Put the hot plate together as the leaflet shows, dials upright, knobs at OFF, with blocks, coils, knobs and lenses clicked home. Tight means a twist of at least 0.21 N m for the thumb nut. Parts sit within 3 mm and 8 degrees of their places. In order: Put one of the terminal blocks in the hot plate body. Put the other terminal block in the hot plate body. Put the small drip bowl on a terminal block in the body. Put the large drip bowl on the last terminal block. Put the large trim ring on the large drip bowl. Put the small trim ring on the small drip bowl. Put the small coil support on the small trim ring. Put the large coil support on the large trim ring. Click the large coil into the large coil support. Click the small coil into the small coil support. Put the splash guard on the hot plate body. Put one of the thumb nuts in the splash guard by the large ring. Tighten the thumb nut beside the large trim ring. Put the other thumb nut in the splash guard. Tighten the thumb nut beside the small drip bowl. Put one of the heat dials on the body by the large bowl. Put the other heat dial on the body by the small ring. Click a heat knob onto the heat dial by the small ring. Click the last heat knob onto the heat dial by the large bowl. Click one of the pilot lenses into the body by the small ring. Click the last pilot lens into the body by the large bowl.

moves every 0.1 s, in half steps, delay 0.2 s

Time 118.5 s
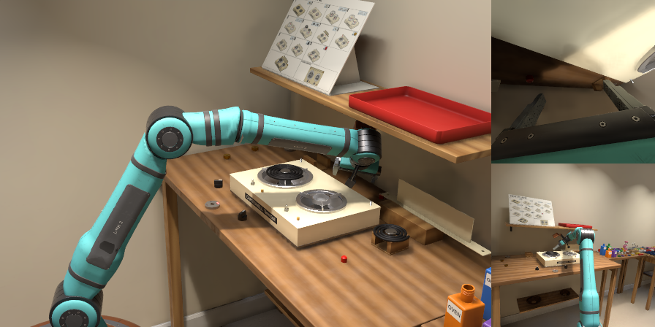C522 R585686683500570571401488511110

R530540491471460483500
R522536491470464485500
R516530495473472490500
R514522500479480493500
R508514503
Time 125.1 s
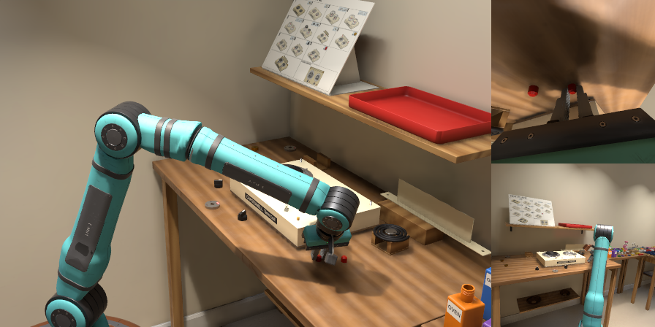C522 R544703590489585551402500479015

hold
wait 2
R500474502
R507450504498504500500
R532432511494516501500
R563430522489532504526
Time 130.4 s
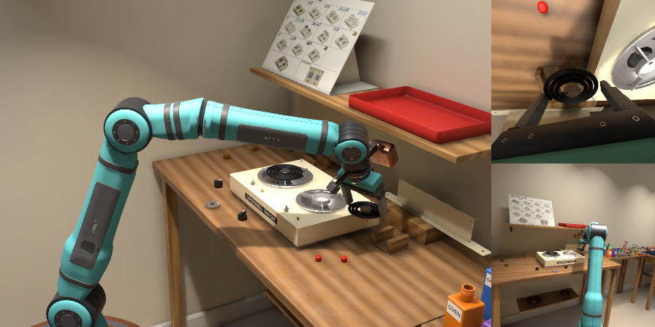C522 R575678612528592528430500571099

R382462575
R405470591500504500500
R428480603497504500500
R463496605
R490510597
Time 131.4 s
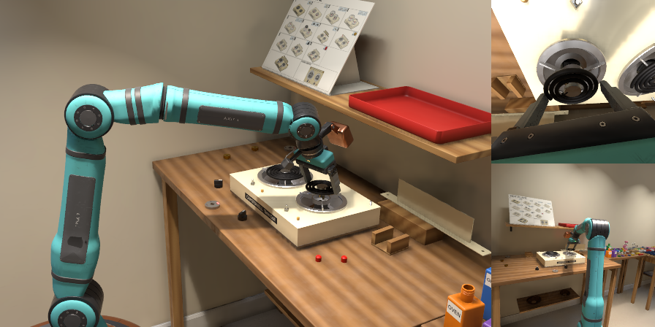C522 R552675640529592526433500574099

hold
hold
R497504500
R496512499
R496518499
R496520499
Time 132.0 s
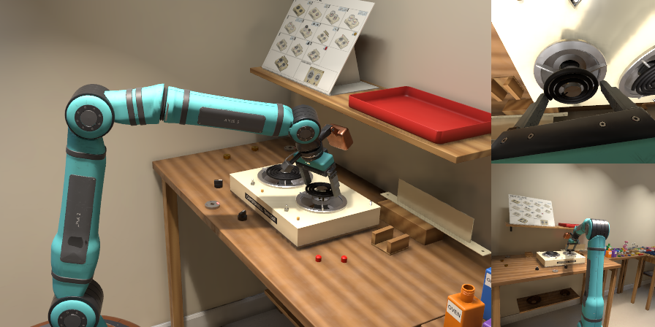C522 R552677641529592526433500574099

R497524500
R497528500
R499532501
R500532503
R501532501
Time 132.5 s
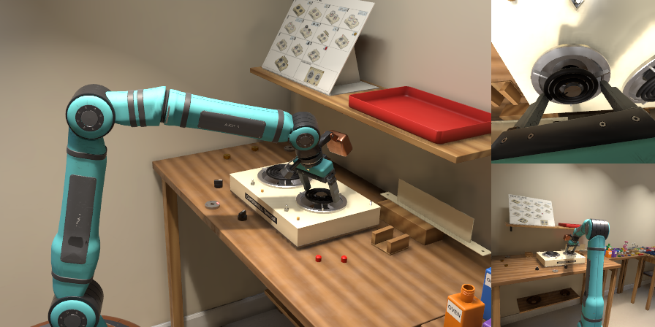C522 R552682641529592526433500574099

R501530501
R497512500
R496496499
R496492499
hold
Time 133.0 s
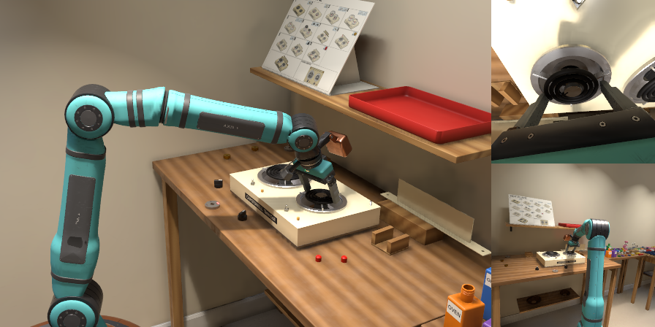C522 R552682641530592527433500574099

R496490499
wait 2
R497494500
R497496500500500500511
R497498500
hold
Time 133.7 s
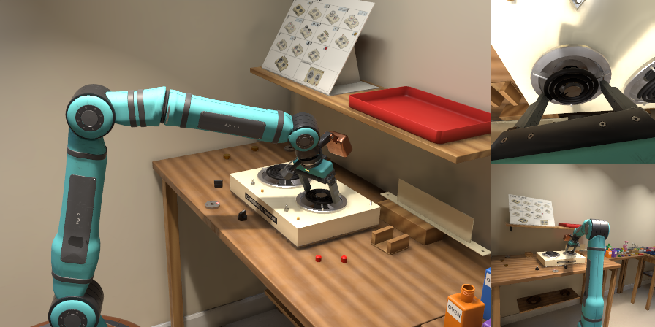C522 R552682641529592526433500574101

hold
R497496500
R499476501500502500500
R502458504497508500500
R508452510494518500500
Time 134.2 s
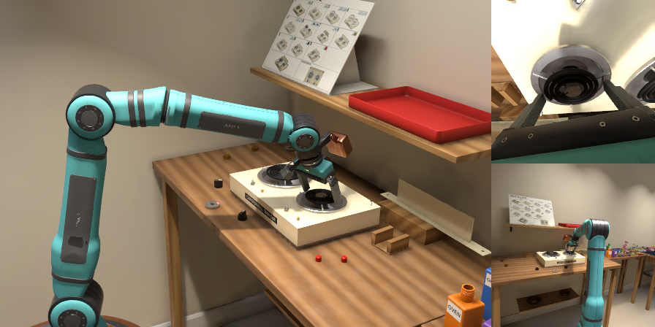C522 R552682641529592526433500574110

R515460513490530499491
R521478518488540498500
R528490519488548496482
R530500516486552492500
R534506514487554490489
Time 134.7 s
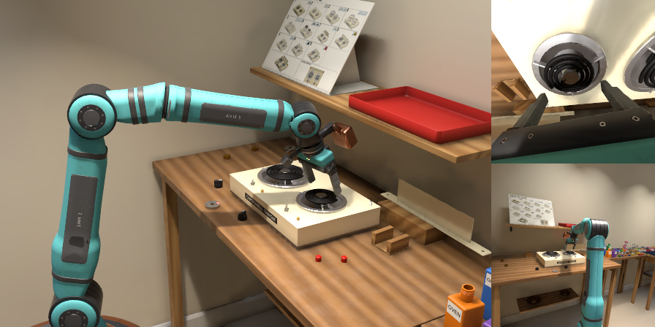C522 R554676643532593517445504584091

R534508509486554488500
R537506505487554486489
R537504502487552483500
R537504500487552480490
R537506497488552479500
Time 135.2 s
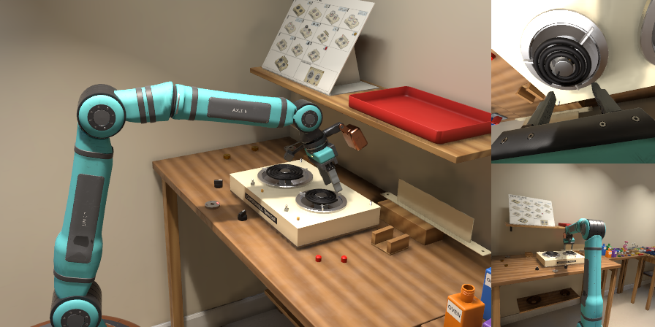C522 R562677645541591494481515597068

R537504496489552476489
R536502496489550473500
R536502497491548472489
R534502499491548471500
R533502500493546469500
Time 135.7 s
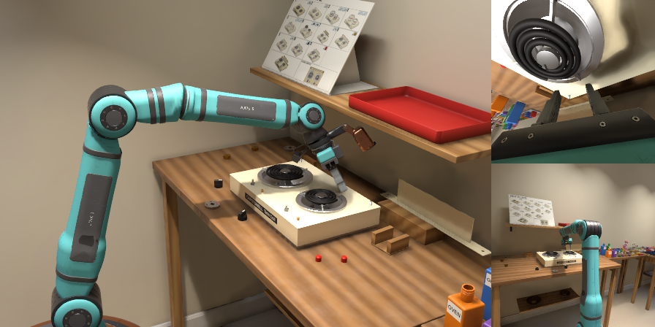C522 R569679644547584474513522597038

R532502502492546467500
R533502504491544467500
R539502510493544466500
R545502516492544466500
R559502522492546466500
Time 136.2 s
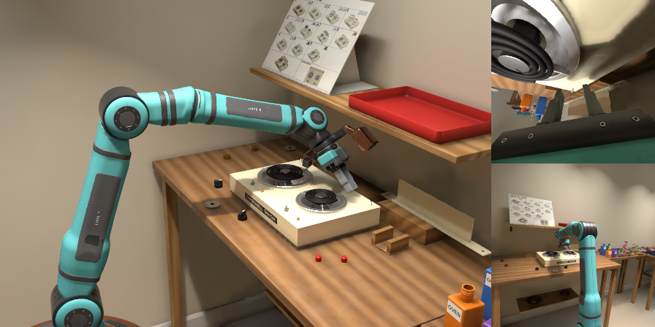C522 R575680644552573455546520587036

R572498529491548465500
R590496539489550463500
R606494545485552462500
R613498544483550463500
R611502539482546466500
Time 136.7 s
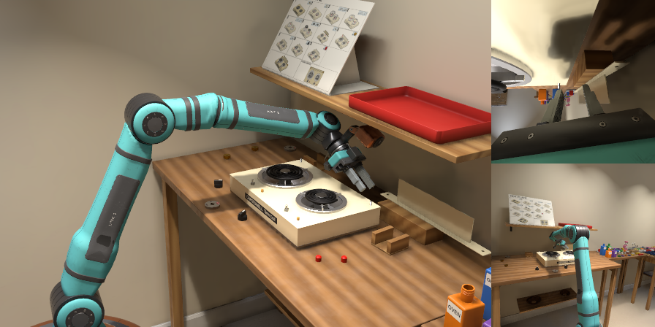C522 R590680650549556434576509565036

R592504520485536474500
R568502505487524480500
R540500495493514489500
hold
hold
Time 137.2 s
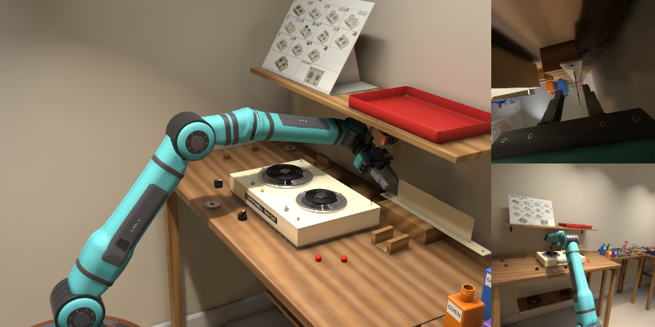C522 R607681655541543419589501546036

hold
hold
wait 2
R506498483
R515498465
R524498447
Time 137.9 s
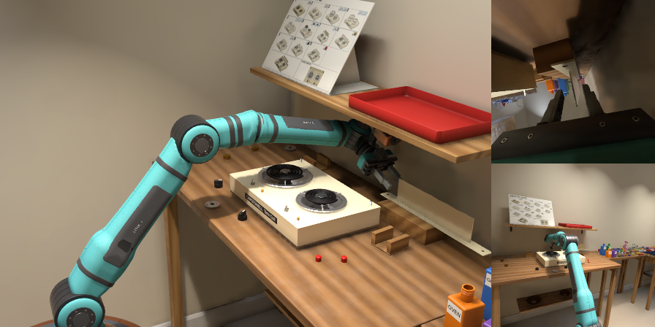C522 R609681654540541418590500544036

R527500440
R527500440
R527500440
R525498441
R521498448
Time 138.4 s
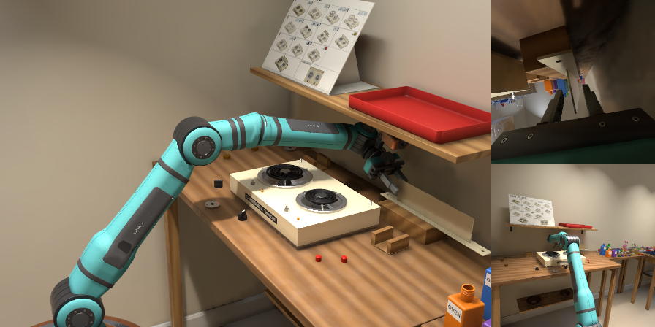C522 R613682646540541418590500544036

R515498465
hold
R501496494
R498494499498500499464
hold
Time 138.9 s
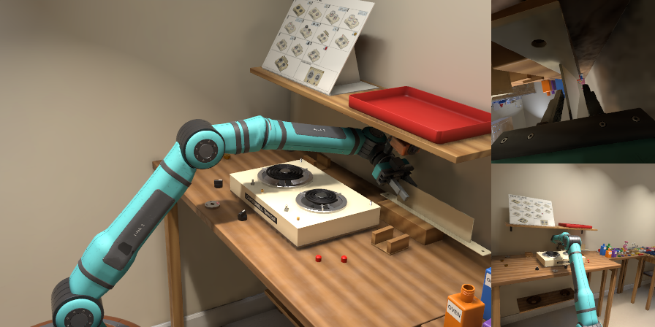C522 R617682637540541418590500544036

hold
hold
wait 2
R496496498
R494494499501500498500
R483482503502500496500
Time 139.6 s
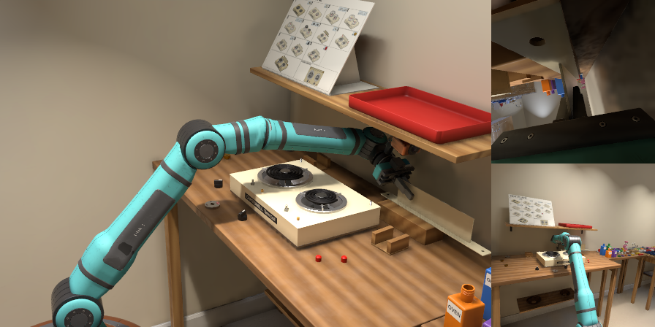C522 R617682637540541418590500544003

R463466507503502490500
R430456515505504480500
R396454521505504471500
R372456527508506464500
R360462529509506462500
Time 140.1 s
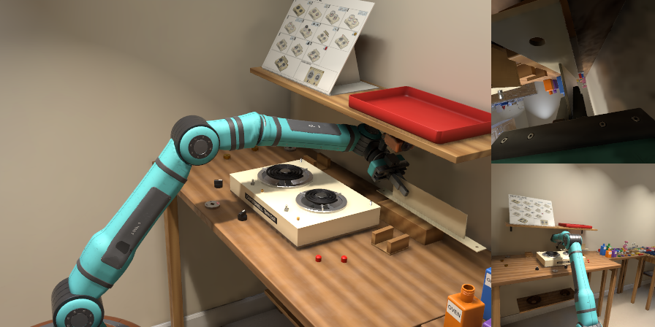C522 R612679638541541419590494543003

R365470529510506465500
R376478527510504469500
R388486524511504472500
R396490528510504474500
R394490541510504472500
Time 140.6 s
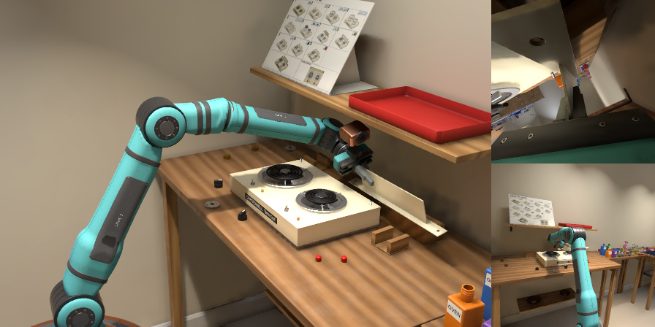C522 R587673643547536420588471539003

R390488561511504470500
R398486587511502474500
R409488612
R433498628501498498500
R452508636495498513500
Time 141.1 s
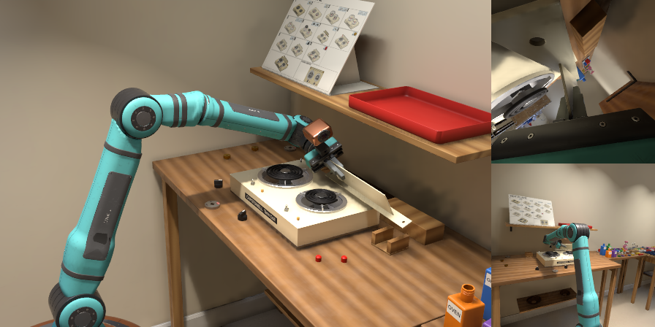C522 R568671653552533421582453534003

R469510632489496528500
R480506622484494539500
R483498608480492544500
R482494594478490547500
R478490580478490545500
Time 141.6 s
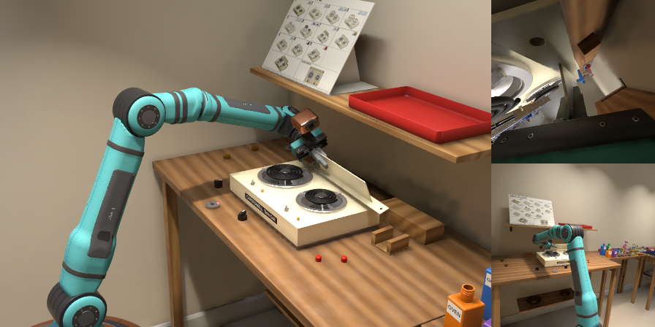C522 R560673680548537421587468538003

R473488569478490543500
R477490553482492534500
R483494539487494523500
R491496522
R495496511
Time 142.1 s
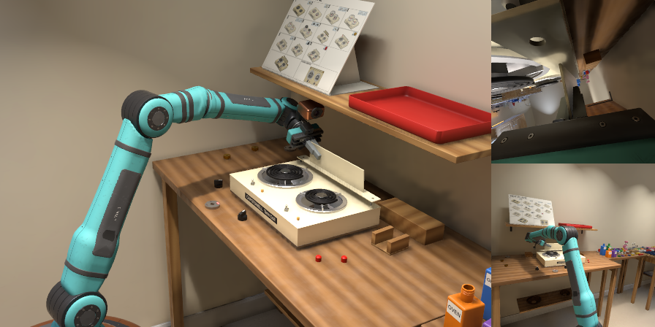C522 R556672692543539419589495545003

R496494503497500501500
hold
hold
hold
hold
hold
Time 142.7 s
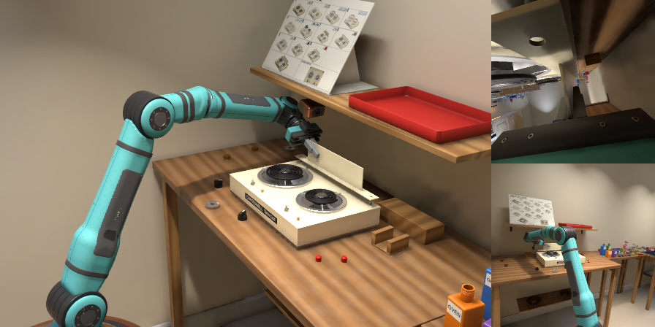C522 R556672694542539418589500546003

hold
hold
R499500497
R500504496
R500508496
R499510497
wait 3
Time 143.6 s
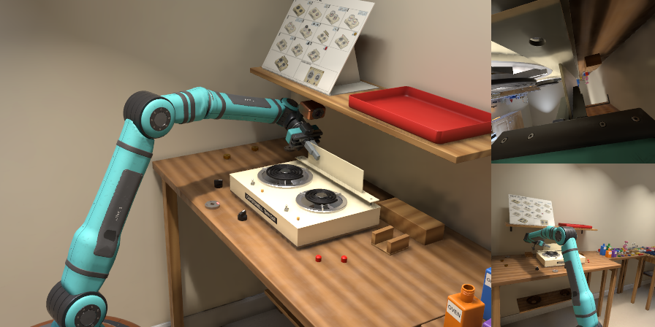C522 R556674693542540418589500546003

hold
R496502498
R496508498
hold
hold
hold
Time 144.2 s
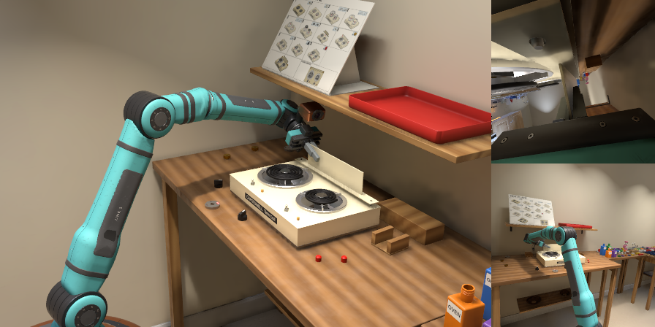C522 R556676693542540418589500546003

hold
R498502499
R498508499498500499513
R498510499
hold
R498502499500500500500
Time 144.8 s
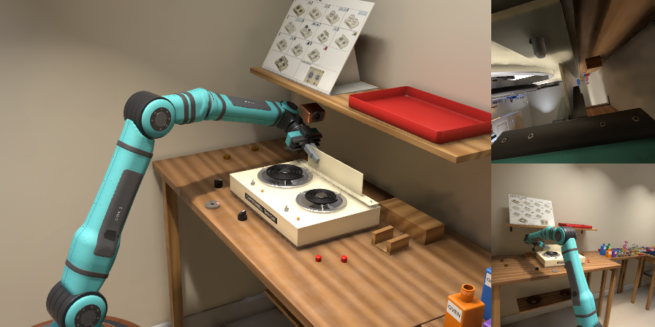C522 R556676693542539418589500546013

hold
hold
hold
R486496522
R474494545
R463492568
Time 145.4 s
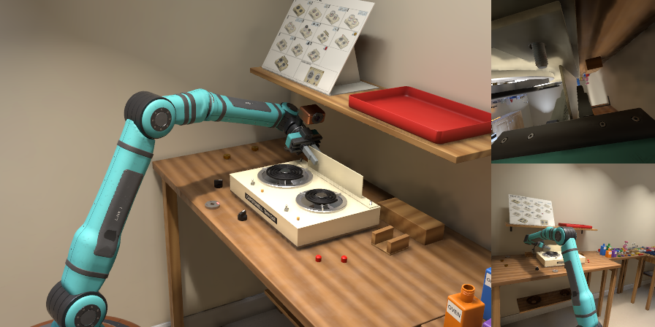C522 R556677693542539418589500546016

R456490581
R453490586501500503500
R444492591502496505500
R427500597508486515500
R408508603515476528504
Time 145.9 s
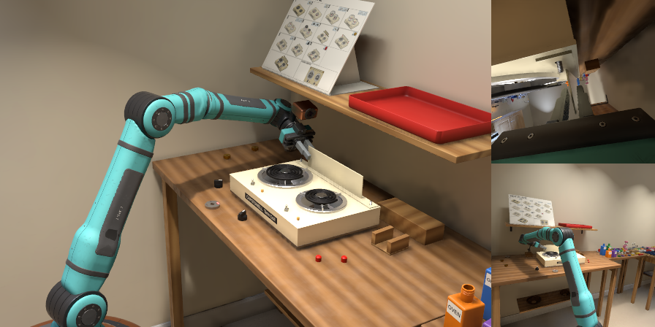C522 R550677705542539418589500546016

R392516608519462540500
R382522607524454546511
R377526608526444548500
R374526608528438546511
R372526606527434542500
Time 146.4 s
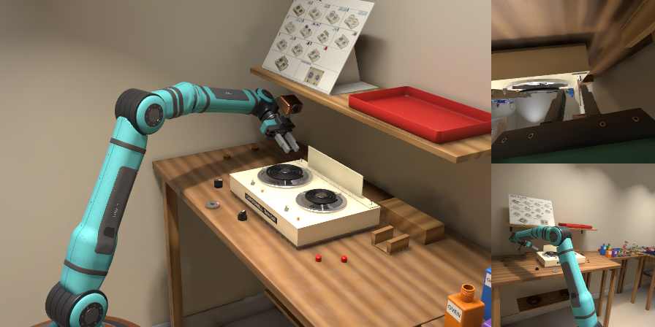C522 R534678724546553429579511560031

R371524608526430536509
R371526608525428532500
R372524609525424525500
R371524609525422519500
R371524608525422514500
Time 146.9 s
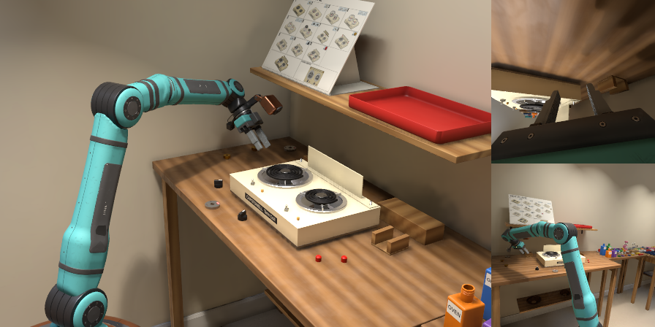C522 R510684745552575460544516588051

R378528603523424509500
R389534595521430503500
R413540574516446499500
R440542549512462499500
R467532526
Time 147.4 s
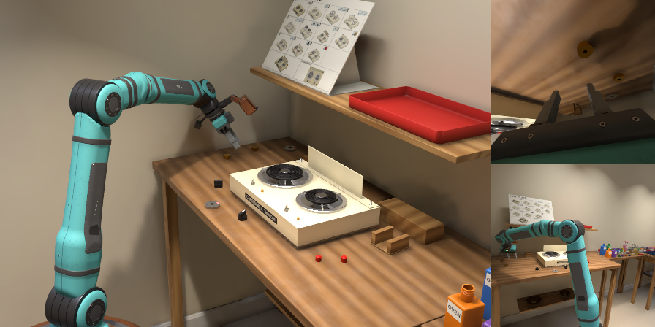C522 R487689765555583498495505600051

hold
hold
hold
hold
hold
